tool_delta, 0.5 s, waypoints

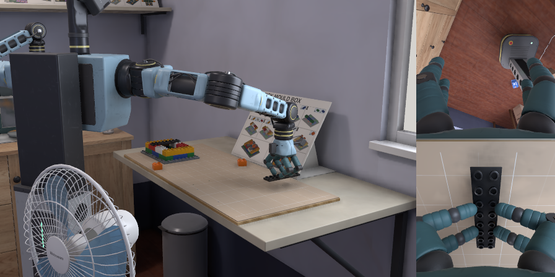R 240 468 1503, 0 100 0, 51 0 -86, 20, tips 19 -18 109, 19 19 109, -19 18 109, -19 -18 109. L -679 212 1930, 0 100 0, 90 0 -44, 112, tips 19 66 131, 19 -66 131, -19 -66 131, -19 66 131. Base. Camera 510, 0 22 98, 100 1 0

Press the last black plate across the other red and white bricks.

R466359454500500500485t500504497i500493496m500493496r500507496 L500499500500500500500 B500500500
